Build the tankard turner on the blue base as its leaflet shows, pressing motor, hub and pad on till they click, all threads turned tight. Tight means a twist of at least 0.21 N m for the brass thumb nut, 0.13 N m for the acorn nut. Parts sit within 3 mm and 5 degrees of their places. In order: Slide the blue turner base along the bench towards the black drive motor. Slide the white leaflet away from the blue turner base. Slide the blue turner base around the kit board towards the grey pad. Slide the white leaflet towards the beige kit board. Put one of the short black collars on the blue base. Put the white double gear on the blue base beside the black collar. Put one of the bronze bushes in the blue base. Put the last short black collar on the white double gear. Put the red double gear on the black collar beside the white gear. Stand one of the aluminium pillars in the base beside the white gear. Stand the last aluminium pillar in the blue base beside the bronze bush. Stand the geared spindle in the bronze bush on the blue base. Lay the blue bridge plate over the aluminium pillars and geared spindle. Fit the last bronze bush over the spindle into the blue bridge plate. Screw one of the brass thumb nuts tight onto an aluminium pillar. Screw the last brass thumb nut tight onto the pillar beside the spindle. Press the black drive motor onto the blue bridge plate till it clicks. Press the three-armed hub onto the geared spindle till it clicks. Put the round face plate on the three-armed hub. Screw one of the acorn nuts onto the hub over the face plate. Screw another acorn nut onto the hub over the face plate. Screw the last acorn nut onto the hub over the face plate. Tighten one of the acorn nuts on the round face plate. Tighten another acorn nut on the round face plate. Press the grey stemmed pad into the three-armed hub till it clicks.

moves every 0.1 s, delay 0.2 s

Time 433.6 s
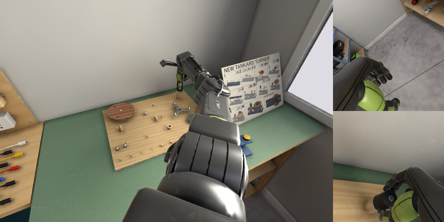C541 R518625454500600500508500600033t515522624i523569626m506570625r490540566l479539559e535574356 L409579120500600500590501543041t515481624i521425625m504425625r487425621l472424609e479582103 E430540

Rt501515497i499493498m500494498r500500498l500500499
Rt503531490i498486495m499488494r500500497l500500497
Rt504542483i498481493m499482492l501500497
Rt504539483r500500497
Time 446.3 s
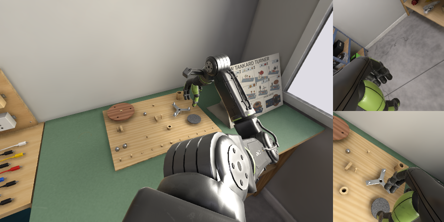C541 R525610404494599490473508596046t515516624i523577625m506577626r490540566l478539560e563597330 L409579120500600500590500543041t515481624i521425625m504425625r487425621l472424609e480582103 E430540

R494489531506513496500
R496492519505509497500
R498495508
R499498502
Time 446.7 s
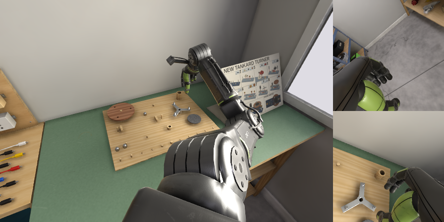C541 R522606420499600498496502600046t515516624i523577625m506577626r490540566l478539560e558590339 L409579120500600500590501543041t515481624i521425625m504425625r487425621l472424609e480582103 E430540

hold
hold
hold
hold
hold
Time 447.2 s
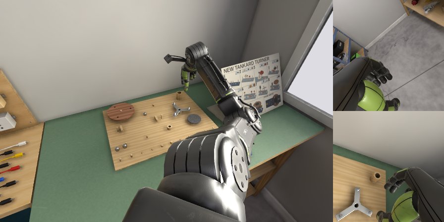C541 R522605422500600500498500600046t515516624i523577625m506577626r490540566l478539560e558590339 L409579120500600500590501543041t515481624i521425625m504425625r487425621l472424609e480582103 E430540

R499498499
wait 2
R499501500t500501500m500498500
R499507500t500505500i500496500m500495500
R499515500m500495500
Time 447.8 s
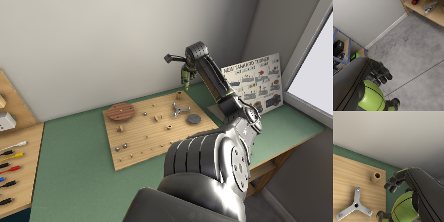C541 R522605422500600500498500600046t515516624i523577625m506577626r490540566l478539560e558590339 L409579120500600500590501543041t515481624i521425625m504425625r487425621l472424609e480582103 E430540

R499524500t500505500i500496500m500496500
R499530499t500501500i500501500m500499500
R499532499t501510498i500496499m500494498r500500499l500500499
R499533500t500502500i500498500m500499500r500501500l501500500
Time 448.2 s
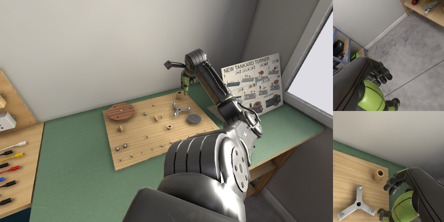C541 R522615422500600500498500600036t515521624i523573625m506572625r490540566l478539560e558594336 L409579120500600500590501543041t515481624i521425625m504425625r487425621l472424609e480582103 E430540

R499532500t501513497i500494499m500493498r500500499l501500499
R499530500t499497501i500500501m500502501r500500501l501500500
R499524500
R499516500
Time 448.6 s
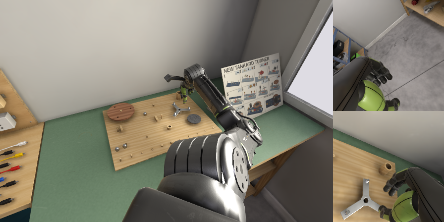C541 R522629421500600500498500600023t516530623i523569625m506567624r490540566l479539559e558599333 L409579120500600500590501543041t515481624i521425625m504425625r487425621l472424609e480582103 E430540

R499508500
hold
hold
hold
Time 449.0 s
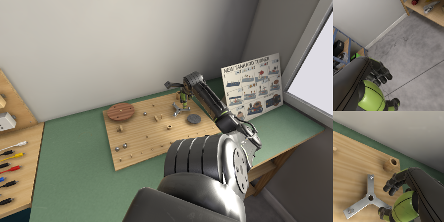C541 R522634422500600500498500600033t515523624i523571626m506570625r490540566l479539559e557601332 L409579120500600500590501543041t515481624i521425625m504425625r487425621l472424609e480582103 E430540

hold
R500505500t501505499i500498499m500498499r500500499
R501511500501501500500t502518495i499491498m500492497r500500498l500500499
R501515500t501507499i500497499m500497499r500500499l499500500
R500516500t501517495i499491498m500492498r500501498l500500498
R500513500t499498501i500501501m500500501r500500501l500500501
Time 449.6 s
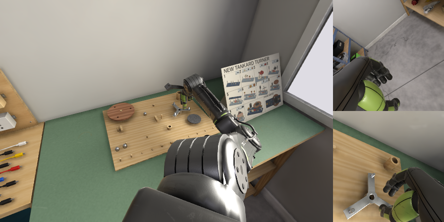C541 R522638422500600500499500600015t516535622i523565624m506565623r490540565l479539559e557602330 L409579120500600500590501543041t515481624i521425625m504425625r487425621l472424609e480582103 E430540

R499510499t501512496i500493499m499493498r500500498l501500499
Rt499487504i501504502m500504502r500500502l500500501
R499502500t500486504l500500501
Rt500482504i501505501
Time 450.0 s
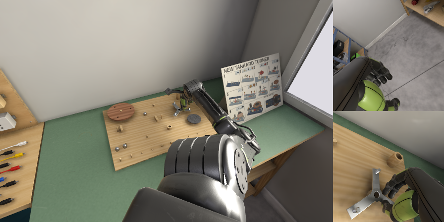C540 R522642422500600501499499600008t515540621i523563624m506562623r490540564l479539558e557604330 L409579120500600500590501543041t515481624i521425625m504425625r487425621l472424609e480582103 E430540

Rt500487502i500502500
hold
Rt500501500
Rt500506499i500499500m500499500
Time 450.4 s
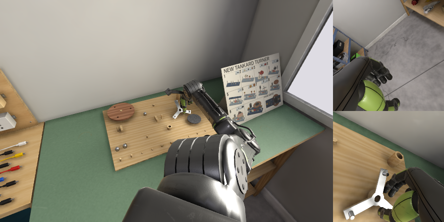C541 R522642422500600501499499600031t515521625i524567625m506567625r490540566l479539560e557604329 L409579120500600500590501543041t515481624i521425625m504425625r487425621l472424609e480582103 E430540

Rt500511499i500495500m500495500
hold
Ri500495500m500495500
Rt500504500i500495500m500495500
